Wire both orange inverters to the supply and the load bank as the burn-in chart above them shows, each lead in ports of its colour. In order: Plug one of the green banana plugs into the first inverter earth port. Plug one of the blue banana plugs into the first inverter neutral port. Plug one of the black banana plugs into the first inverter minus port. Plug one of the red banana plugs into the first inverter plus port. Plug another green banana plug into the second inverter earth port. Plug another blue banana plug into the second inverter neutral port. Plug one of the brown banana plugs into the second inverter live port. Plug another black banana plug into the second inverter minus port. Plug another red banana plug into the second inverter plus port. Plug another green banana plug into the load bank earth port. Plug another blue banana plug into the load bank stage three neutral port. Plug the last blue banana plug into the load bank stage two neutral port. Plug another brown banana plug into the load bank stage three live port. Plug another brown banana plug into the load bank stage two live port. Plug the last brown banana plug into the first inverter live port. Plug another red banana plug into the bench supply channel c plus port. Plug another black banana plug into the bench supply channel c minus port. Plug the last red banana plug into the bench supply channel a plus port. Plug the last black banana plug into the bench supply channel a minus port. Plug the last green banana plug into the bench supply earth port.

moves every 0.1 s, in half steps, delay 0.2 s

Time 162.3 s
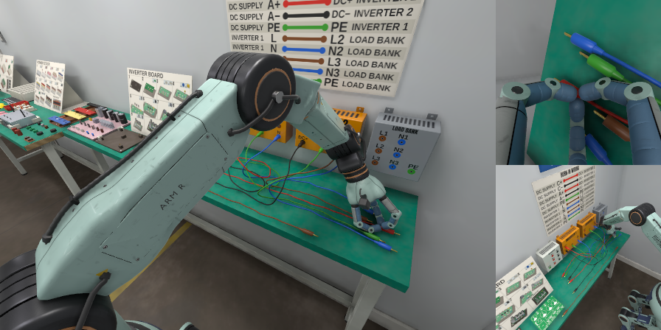C536 R583630348540579453449562560005t500490632i509504633m489504633e502531334

Rt500504498i492497494m509497495
Rt500504498i492497494m509497494
Ri491497494
Rt500504498i490496493m510496493
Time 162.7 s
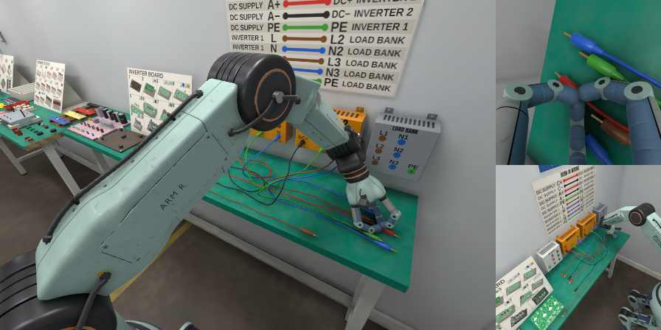C536 R583630348540579453449562560002t500493630i509503633m491503632e502531334

Rt500504498m511496492
Rt500505498i489495492
Rt500506497i488495491m512495491
R500496500i487495490m513495490
R500488500
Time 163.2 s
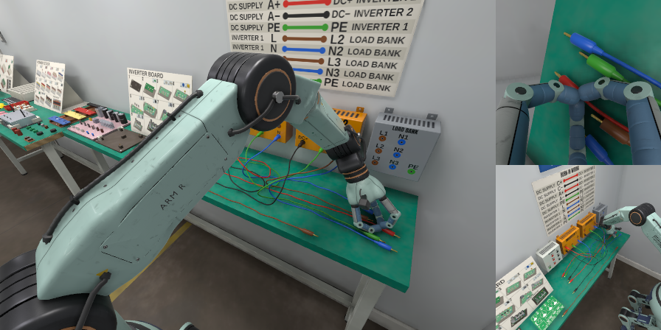C536 R583630348540579453449562560002t500493630i509503633m491503633e502531334

R500482500t500507496i486493489m515493489
R499480502t500506496m514493489
R500476500
R500474500t500507496
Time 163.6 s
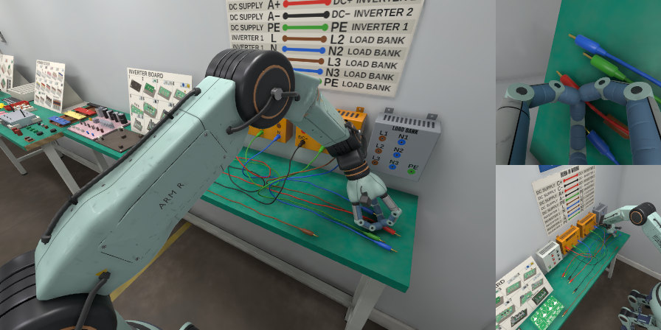C536 R583628348540579453449562560001t500494630i509504633m491504633e501529334

R500482500
hold
hold
hold
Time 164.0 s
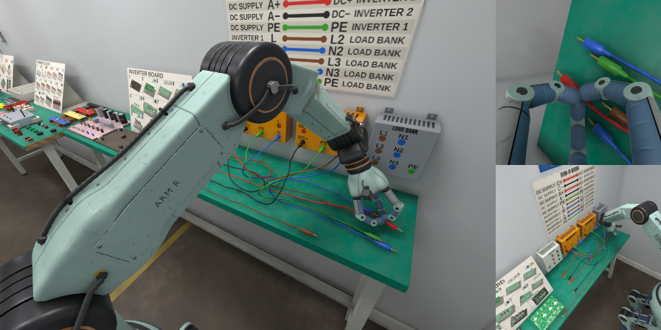C536 R582623348540579453449562560001t500494630i509504633m491504633e500527333

hold
hold
hold
R498476499501500498500
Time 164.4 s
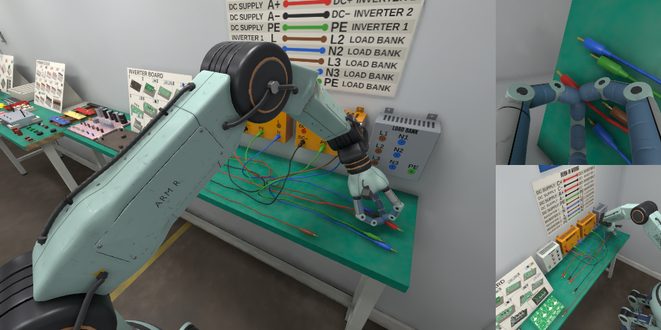C536 R582623348540579453449562560001t500494630i509504633m491504633e500527333

R496448499504498495500
R488418505504488495500
R477402512501476496500
R465408523500462497500
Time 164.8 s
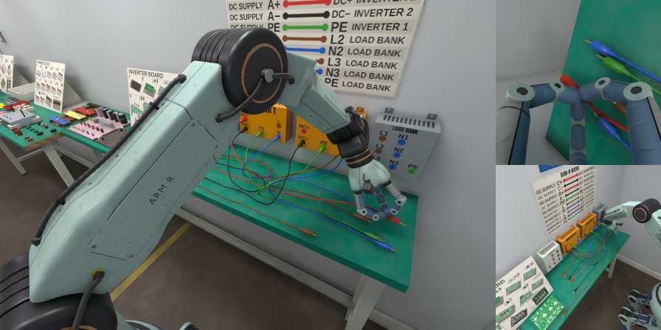C536 R582615348543579455449562560001t500494630i509504633m491504633e498523332

R458426532496452499500
R451444540492448501500t500507495i485493488m515492488
R447458545492450501500t500508494i484492486m517491486
R449468546492450501500t500510493i482491484m518491484
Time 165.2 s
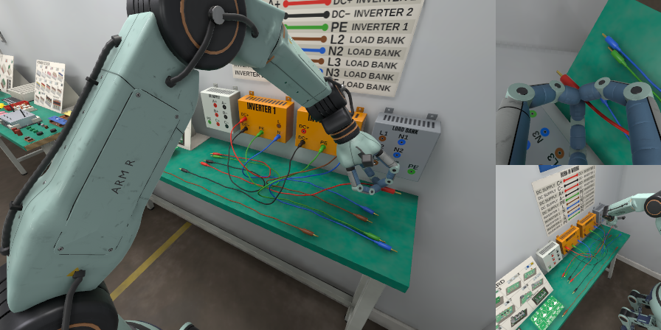C536 R576598353554577467437563544001t500494630i509504633m491504633e485506325

R448472547492448501500i481490483m519490483
R446476549492450501500
R445480551492450501500
R445484551490448499500
